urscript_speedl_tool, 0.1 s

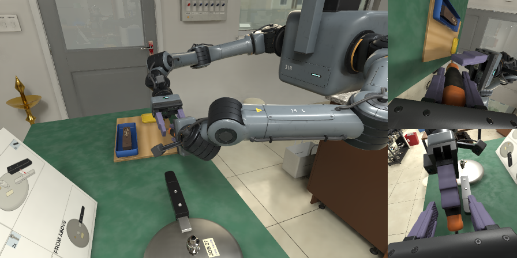R -60 328 644, 32 47 -82, -93 -1 -37, 58. L -55 333 631, -35 35 87, -13 -94 32, 30. Base. Camera 499, 0 45 89, 100 0 0

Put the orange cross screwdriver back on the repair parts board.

speedl(in_tool([0.000, 0.000, 0.000, 0.00, 0.00, 0.00]), a=5) # right
rq_move(207) # right
speedl(in_tool([0.000, 0.000, 0.000, 0.00, 0.00, 0.00]), a=5) # left
rq_move(255) # left
set_base([0.000, 0.000, 0.00])
